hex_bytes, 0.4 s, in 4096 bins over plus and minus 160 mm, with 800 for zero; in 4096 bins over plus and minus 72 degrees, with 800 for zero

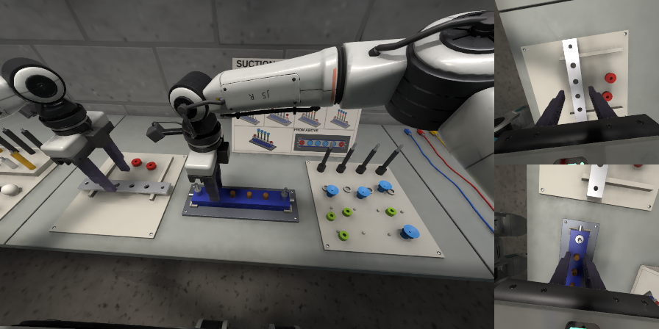R -82 396 271, 0 100 0, 7 0 100, 30. L -355 386 308, 0 100 0, 6 0 100, 60. Base. Head 3 47. Camera 444, 0 74 68, 100 0 0

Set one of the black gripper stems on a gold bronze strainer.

7618474D4800800800C31800800800800800800884800800800800800
